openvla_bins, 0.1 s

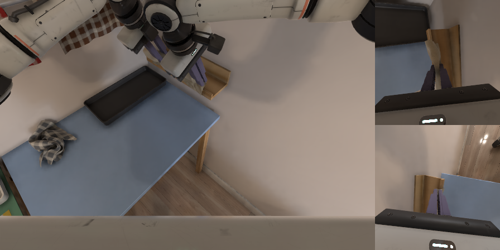R 43 -138 510, 30 22 93, -60 80 0, 4. L -80 -230 572, 31 23 92, 60 -80 0, 15. Base. Head 0 56. Camera 573, 0 -56 -83

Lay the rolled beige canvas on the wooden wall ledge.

130 126 129 128 128 128 11 130 126 129 128 128 128 25 128 128 128 128 128
